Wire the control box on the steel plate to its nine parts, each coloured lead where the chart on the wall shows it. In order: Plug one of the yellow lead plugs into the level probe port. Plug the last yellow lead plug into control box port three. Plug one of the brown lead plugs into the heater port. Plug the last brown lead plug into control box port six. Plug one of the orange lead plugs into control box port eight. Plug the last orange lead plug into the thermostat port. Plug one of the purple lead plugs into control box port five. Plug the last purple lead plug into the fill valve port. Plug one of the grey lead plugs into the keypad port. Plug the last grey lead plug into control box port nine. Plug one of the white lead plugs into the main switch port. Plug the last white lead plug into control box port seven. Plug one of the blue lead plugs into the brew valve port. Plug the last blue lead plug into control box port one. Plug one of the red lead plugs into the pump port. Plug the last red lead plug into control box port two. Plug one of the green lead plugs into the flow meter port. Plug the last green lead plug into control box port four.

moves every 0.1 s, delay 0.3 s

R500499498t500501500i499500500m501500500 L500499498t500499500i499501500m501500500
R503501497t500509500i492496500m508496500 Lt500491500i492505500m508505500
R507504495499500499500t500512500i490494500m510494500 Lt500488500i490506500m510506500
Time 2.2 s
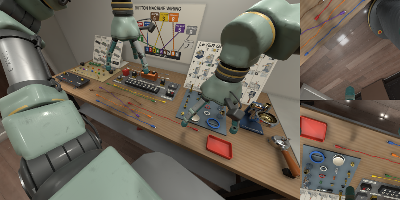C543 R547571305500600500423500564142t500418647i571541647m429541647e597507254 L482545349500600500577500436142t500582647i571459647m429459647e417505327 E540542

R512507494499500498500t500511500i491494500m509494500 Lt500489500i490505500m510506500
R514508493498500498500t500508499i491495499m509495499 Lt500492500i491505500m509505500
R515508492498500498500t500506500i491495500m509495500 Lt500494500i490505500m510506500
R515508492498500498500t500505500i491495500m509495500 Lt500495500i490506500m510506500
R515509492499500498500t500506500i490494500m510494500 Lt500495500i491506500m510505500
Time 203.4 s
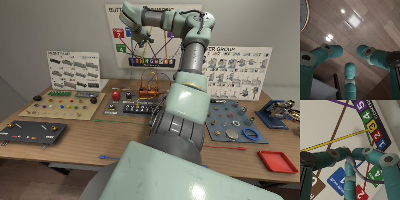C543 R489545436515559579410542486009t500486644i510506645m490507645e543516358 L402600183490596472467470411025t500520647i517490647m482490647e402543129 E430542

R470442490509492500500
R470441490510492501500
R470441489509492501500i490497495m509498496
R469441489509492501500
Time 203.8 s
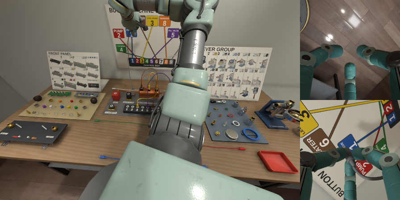C543 R478526434507549587412545482009t500486644i510506645m490507645e538505353 L402600183490596472467470411025t500520647i517490647m482490647e402543129 E430542

R470441489509492501500
R469442489509492500500i489497495
R470442489510493501500
R470442489510493500500e473486490
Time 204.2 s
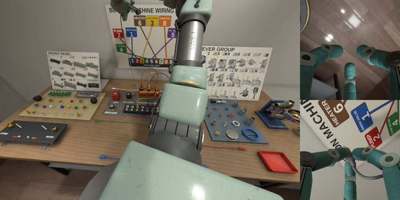C543 R468507431499540592414546480010t500486644i510506645m490507645e532497349 L402600183490596472467470411025t500520647i517490647m482490647e402543129 E430542

R470442489510493501500e472488491
R470442488510492501500i489497494e471489491
R469443485510492501500e472488488
R469446479510491500500
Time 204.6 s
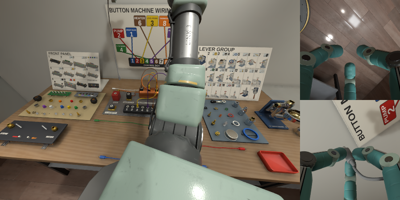C543 R456486428491529595416549477010t500486644i510506645m490507645e522490345 L402600183490596472467470411025t500520647i517490647m482490647e402543129 E430542

R470451470509491500500
R472458460507489499500
R476467450503488498500
R480476443500487497500e501489486
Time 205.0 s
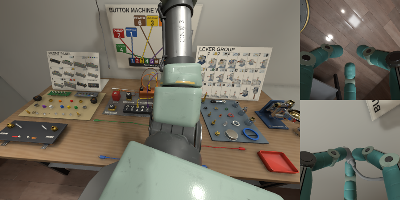C543 R447470424483520597417550475010t500486644i510506645m489507645e516487341 L402600183490596472467470411025t500520647i517490647m482490647e402543129 E430542

R484486439497487497500e506491489
R486494437496487496500e508494492
R489500436495488496500i488496493m510497495e508495494
R490503435496488496500t500504498i486496492m512496494e507494492
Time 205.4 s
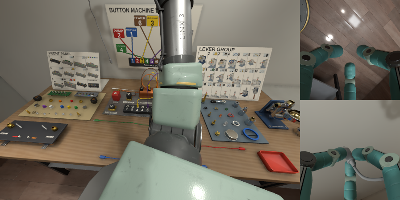C543 R438458410472515595422553468010t500486644i510506645m489507645e514482336 L403600183490596472467471410025t500520647i517490647m482490647e402543129 E430542

R491504435496488496500t501506497i485495491m513495493e505496494
R490504435496488496500e502495492
R491504435495489496500m514496493e499493490
R490504435495489496500e497492489
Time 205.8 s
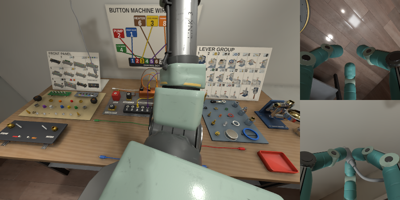C543 R433458390459521589430555455009t500486644i510506645m490507645e518480333 L402600183490596472467471410025t500520647i517490647m482490647e402543129 E430542

R490504435495489496500e493493490
R490504435496488496500e489495493
R490505436495488496500t501504498i485495492m513496493e482498497
R491504439496489496500e476502502
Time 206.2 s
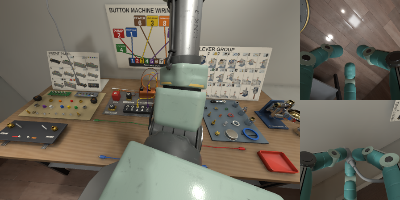C543 R429460368450527582438555444009t500486644i510506644m490507645e519478330 L402600183490596472467471410025t500520647i517490647m482490647e402543129 E430542

R493503449496491497500t501505498m514495493e472504505
R495502463497493498500e474505506
R498501479t501504498m513496493e482504505
Rt501501500i488497494m509498496e489503503
